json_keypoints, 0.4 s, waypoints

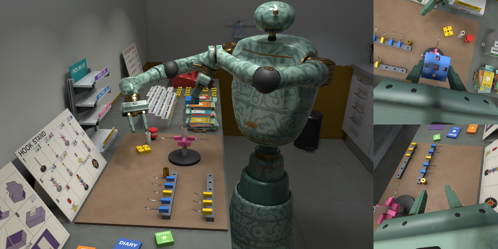R 621 -226 996, 23 67 -71, 95 -32 0, 45. L 397 -137 1103, 31 -29 -90, -70 -71 -1, 57. Base. Camera 1326 878 1549, -61 -69 -38, -75 66 0
{"right": {"points": [593.8, -306.7, 1080.4, 590.2, -215.7, 995.9, 651.5, -236.5, 995.7]}, "left": {"points": [359.7, -101.6, 1211.9, 370.2, -164.0, 1103.0, 424.0, -109.2, 1103.9]}, "base": [0.0, 0.0, 0.000]}

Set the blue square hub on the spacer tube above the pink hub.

{"right": {"points": [593.1, -307.1, 1079.5, 589.5, -216.1, 995.0, 650.7, -236.8, 994.8]}, "left": {"points": [381.6, -120.7, 1206.5, 396.2, -180.2, 1098.0, 443.1, -132.5, 1098.8]}, "base": [0.0, -0.1, 0.001]}
